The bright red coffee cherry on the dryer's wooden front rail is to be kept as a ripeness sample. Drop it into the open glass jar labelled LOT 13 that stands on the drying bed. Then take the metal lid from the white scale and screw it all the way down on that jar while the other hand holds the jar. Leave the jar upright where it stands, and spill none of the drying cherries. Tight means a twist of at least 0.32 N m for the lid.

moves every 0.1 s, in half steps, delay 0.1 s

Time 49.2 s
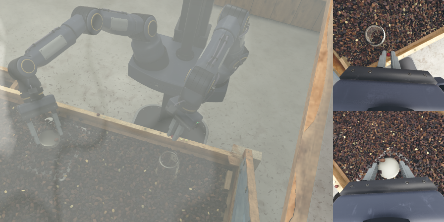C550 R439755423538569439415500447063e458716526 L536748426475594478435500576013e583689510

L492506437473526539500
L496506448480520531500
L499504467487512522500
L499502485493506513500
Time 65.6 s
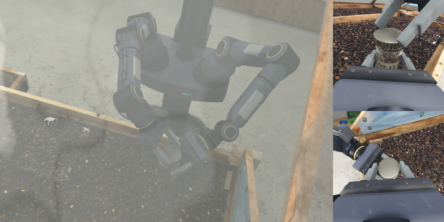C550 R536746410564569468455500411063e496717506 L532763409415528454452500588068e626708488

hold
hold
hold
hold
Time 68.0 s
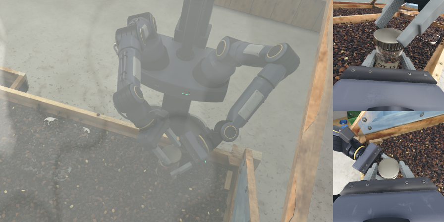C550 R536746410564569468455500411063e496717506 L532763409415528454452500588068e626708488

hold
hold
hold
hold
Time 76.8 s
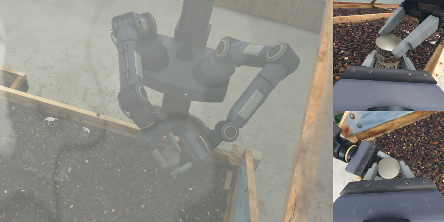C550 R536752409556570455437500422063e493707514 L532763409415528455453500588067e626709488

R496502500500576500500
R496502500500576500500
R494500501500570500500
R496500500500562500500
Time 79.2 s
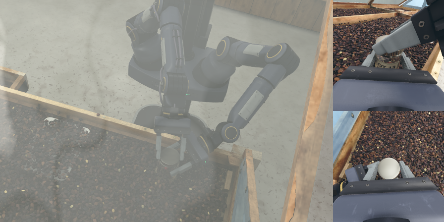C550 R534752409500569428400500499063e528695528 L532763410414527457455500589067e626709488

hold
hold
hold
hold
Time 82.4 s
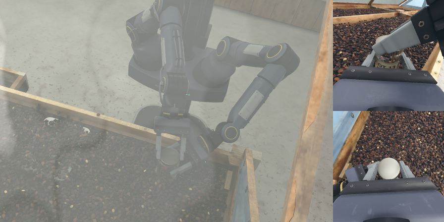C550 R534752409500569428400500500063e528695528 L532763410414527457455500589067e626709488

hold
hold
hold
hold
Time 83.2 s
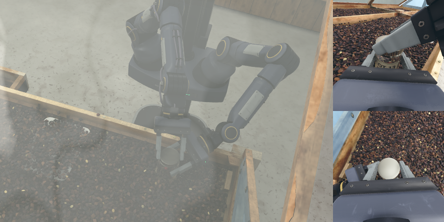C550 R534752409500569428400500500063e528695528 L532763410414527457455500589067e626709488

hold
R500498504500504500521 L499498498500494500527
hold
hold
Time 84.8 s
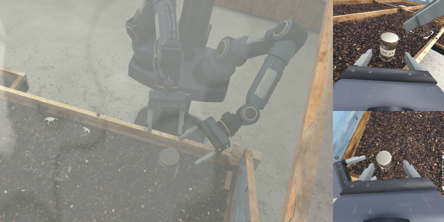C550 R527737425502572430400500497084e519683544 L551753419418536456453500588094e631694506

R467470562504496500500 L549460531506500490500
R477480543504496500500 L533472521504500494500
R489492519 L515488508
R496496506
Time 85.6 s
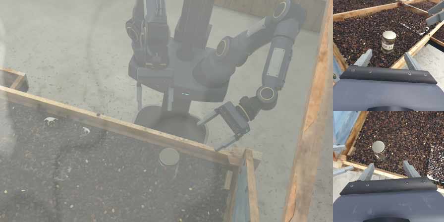C550 R519730439505575434400500493084e511678556 L563744426421544457452500588094e631686519

hold
hold
hold
hold
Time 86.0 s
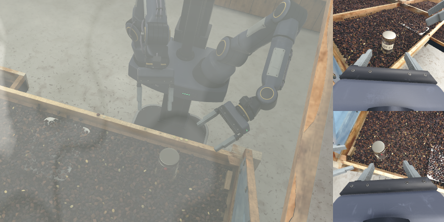C550 R519730439505575434400500493084e511678556 L563744426421544457452500588094e631686519

hold
hold
hold
hold
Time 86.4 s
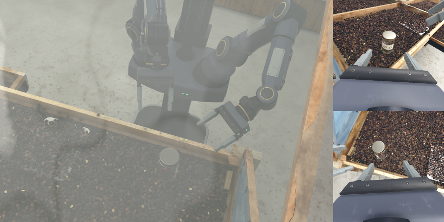C550 R519730439505575434400500493084e511678556 L563744426421544457452500588094e631686519

hold
hold
hold
hold
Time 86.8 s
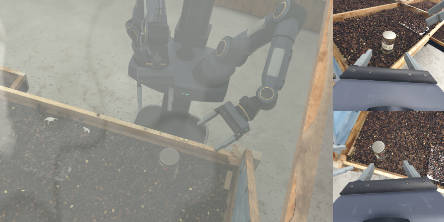C550 R519730439505575434400500493084e511678556 L563744426421544457452500588094e631686519

hold
hold
hold
hold
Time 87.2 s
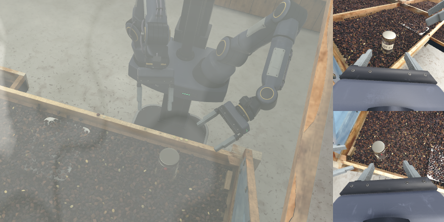C550 R519730439505575434400500493084e511678556 L563744426421544457452500588094e631686519

hold
hold
hold
hold
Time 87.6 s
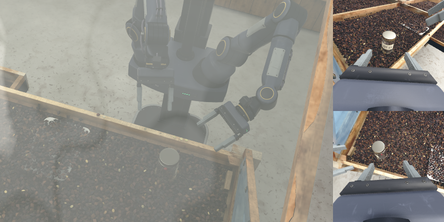C550 R519730439505575434400500493084e511678556 L563744426421544457452500588094e631686519

hold
hold
hold
hold
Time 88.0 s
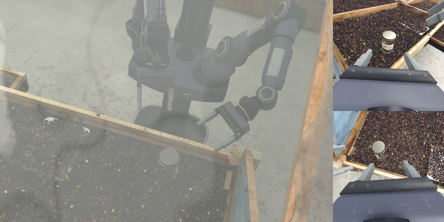C550 R519730439505575434400500493084e511678556 L563744426421544457452500588094e631686519

done
